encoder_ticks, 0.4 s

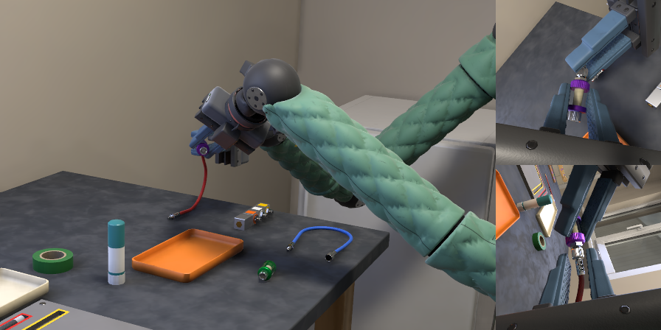R joints 38 20 -38 105 -154 31 -74, 895 44 1010, 77 64 0, 2 -2 100, 20. L joints 50 28 -32 97 -107 74 -67, 896 86 1015, 35 -71 -61, -82 9 -57, 21. Torso joints 629. Camera 1172 1429 1352, -25 -93 -26, -97 25 4
2479,2274,1620,3246,296,2404,1201,20,2617,2370,1682,3157,830,2895,1283,21,629

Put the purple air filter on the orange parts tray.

2593,2237,1661,3182,598,2858,1452,20,2618,2369,1682,3157,830,2895,1283,0,628
